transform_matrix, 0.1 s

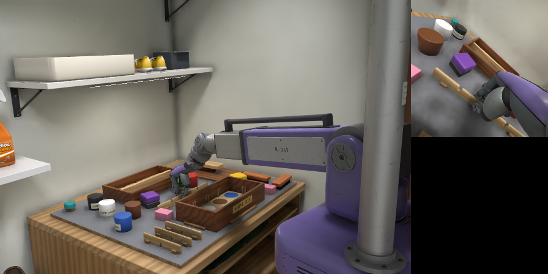R 740 -31 36, 0 0 -100, 98 22 0, 1, tips 15 40 122, 23 57 122, 6 56 124, -9 30 72, -17 31 63. Base. Camera -289 726 535, 74 -63 -22, -66 -75 -3
matrix: -0.221 0.975 0.004 0.740 0.975 0.221 0.000 -0.031 -0.001 0.004 -1.000 0.036; gripper: 0.001; thumb: 0.015 0.040 0.122; index: 0.023 0.057 0.122; middle: 0.006 0.056 0.124; ring: -0.009 0.030 0.072; little: -0.017 0.031 0.063
base: 0.000 0.000 0.000

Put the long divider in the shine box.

matrix: -0.220 0.976 0.001 0.740 0.976 0.220 0.003 -0.031 0.003 0.001 -1.000 0.039; gripper: 0.000; thumb: 0.017 0.058 0.114; index: 0.022 0.053 0.121; middle: 0.005 0.041 0.117; ring: -0.009 0.029 0.068; little: -0.016 0.031 0.060
